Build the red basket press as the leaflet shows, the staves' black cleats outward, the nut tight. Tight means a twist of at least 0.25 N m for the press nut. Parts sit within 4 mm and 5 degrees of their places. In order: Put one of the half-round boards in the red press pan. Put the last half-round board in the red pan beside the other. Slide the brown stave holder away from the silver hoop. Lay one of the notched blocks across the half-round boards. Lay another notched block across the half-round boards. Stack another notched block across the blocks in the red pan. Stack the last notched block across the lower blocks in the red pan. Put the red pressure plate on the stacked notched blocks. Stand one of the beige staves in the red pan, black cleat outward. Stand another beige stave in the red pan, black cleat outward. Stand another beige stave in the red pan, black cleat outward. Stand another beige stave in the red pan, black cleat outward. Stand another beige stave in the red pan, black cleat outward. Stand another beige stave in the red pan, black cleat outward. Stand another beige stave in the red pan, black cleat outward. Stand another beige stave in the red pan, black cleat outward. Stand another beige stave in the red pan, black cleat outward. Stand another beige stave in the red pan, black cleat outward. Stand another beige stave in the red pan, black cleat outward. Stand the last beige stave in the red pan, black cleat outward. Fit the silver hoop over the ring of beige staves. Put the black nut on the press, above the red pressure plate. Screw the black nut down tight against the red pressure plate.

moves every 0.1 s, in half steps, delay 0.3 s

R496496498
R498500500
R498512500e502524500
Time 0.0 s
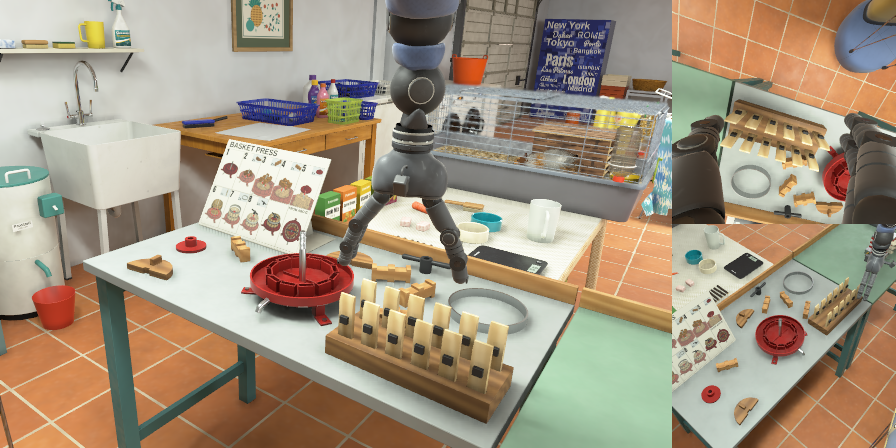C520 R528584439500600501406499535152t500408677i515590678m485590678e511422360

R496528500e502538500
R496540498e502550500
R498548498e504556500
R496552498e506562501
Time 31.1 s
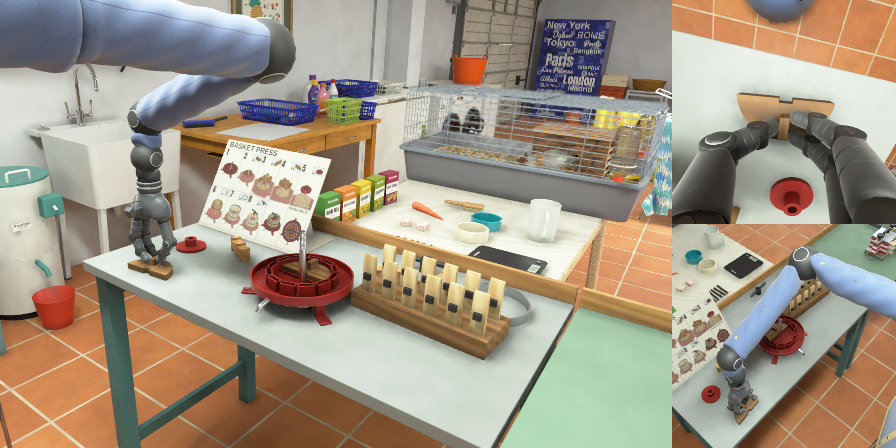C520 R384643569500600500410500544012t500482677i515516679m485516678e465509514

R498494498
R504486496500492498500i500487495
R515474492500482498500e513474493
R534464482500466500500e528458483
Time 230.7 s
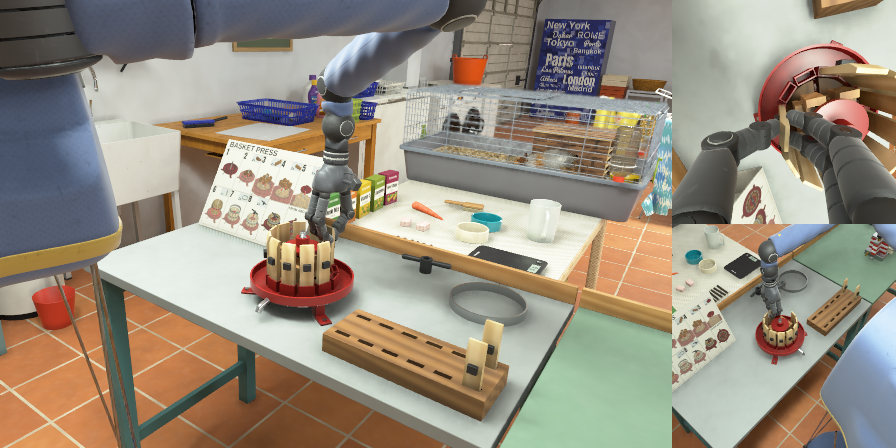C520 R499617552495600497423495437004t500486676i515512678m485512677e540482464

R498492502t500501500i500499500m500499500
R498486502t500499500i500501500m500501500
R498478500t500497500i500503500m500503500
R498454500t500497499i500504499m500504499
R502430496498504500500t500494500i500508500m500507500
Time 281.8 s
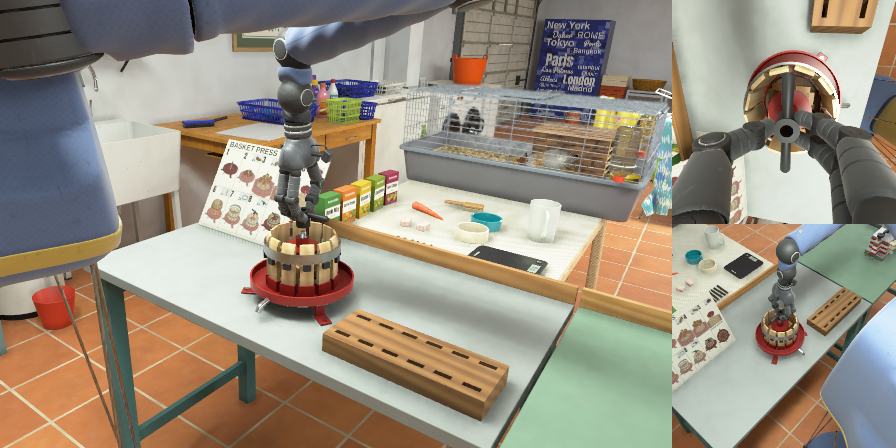C520 R483598539507599510443513419022t500478675i515522678m485523678e543475455

R498498502504500498500
R498502502506500497500t500531485i500471487m500473488
R498504502506500497500
R498502502506500497500
R498502502
R498502502502500498500
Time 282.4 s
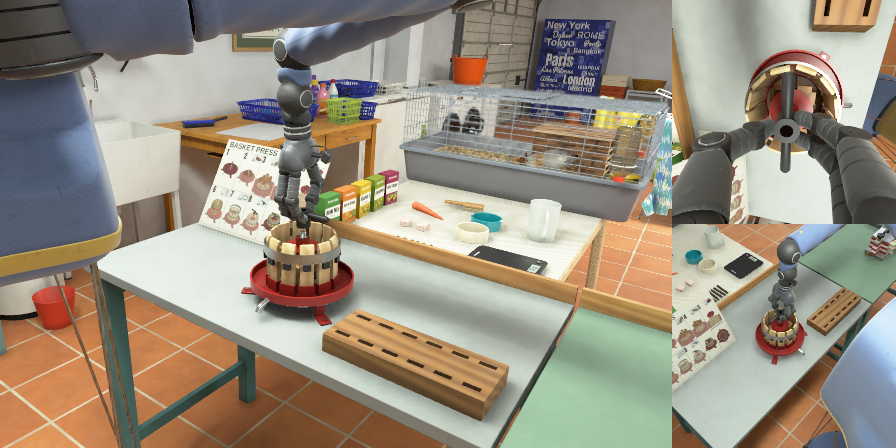C520 R484598540508599513443515419022t500478675i515522678m485523678e544476454

R496506502
R496510500
R496510500
R498508500
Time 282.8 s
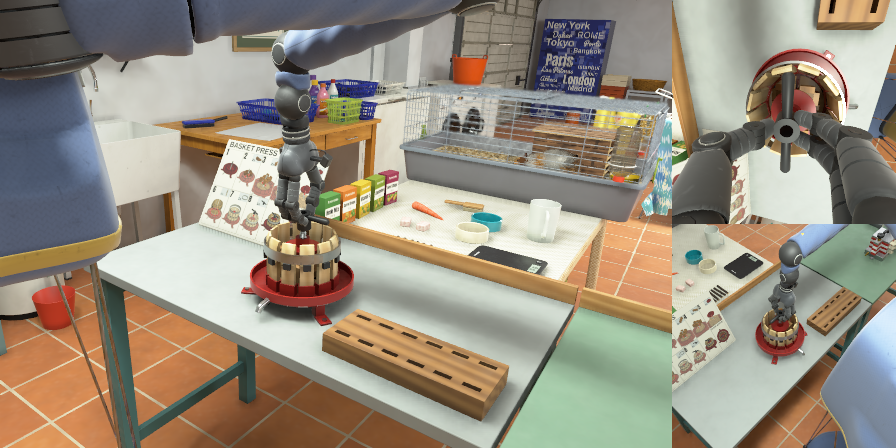C520 R484600540510598516443518420022t500478675i515522678m485523677e544477454

hold
hold
R498498500
R496488500
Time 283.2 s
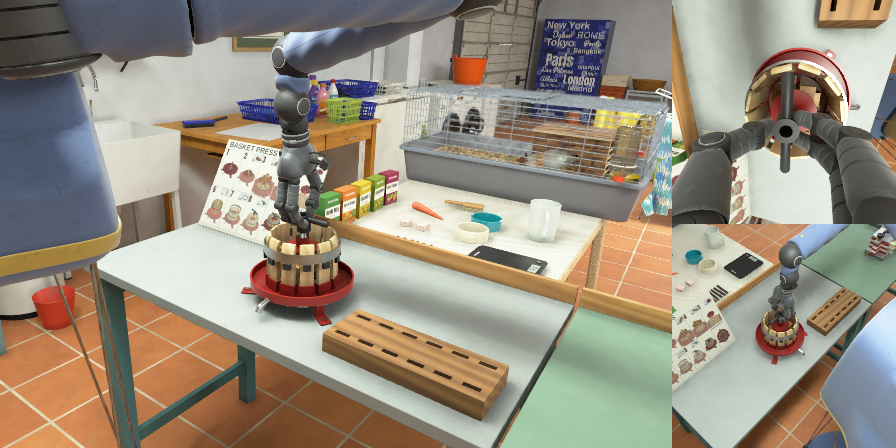C520 R484601540510598516444519420022t500478676i515521678m485522677e544478454

R496486500496500502500
R496486502492500503500
R496488502487500505500
R496490502485500506500e490490517
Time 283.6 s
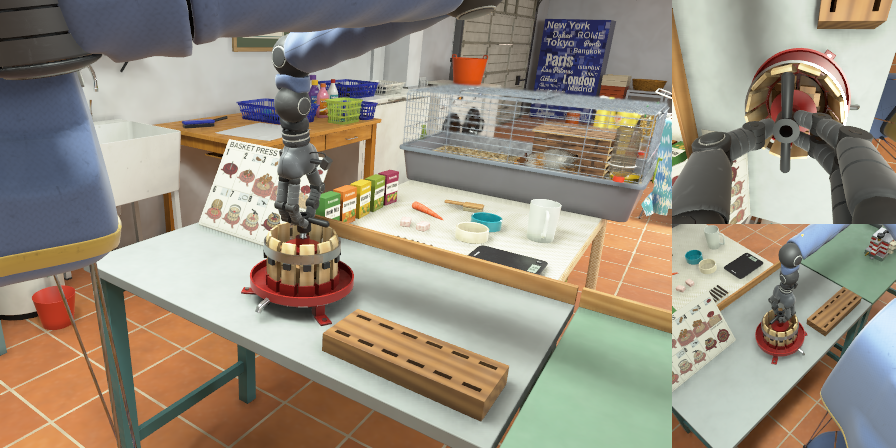C520 R484601540510598516443518420022t500478676i515522678m485522677e544478454

R496492502487500505500e490482515
R498492502494500503500e489478513
Re496482502
hold
